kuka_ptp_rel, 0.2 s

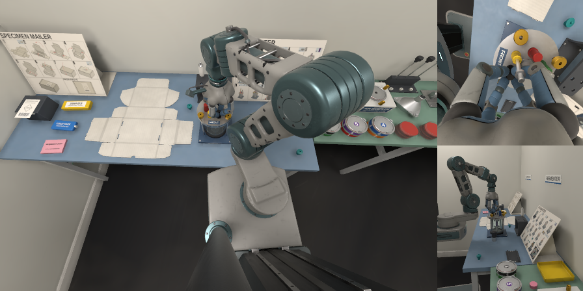R joints -16 -12 -26 142 1 64 59, 387 135 212, 0 -1 -100, 86 -52 0, 13, tips 0 -16 157, 16 0 157, 0 16 157, -16 0 157. Torso joints 586. Base. Camera -1 159 754, 40 -2 -92, -6 -100 0

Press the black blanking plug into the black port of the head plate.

PTP_REL {A1 0.12, A2 0.05, A3 0.55, A4 0.95, A5 -0.03, A6 -1.49, A7 -0.14}
GRIP(0.3)
SET_thumb({thumb_x 0.0, thumb_y 6.6, thumb_z -4.4})
SET_index({index_x -9.7, index_y 0.5, index_z -6.0})
SET_middle({middle_x 0.0, middle_y -8.9, middle_z -6.0})
SET_ring({ring_x 9.0, ring_y 0.5, ring_z -5.8})
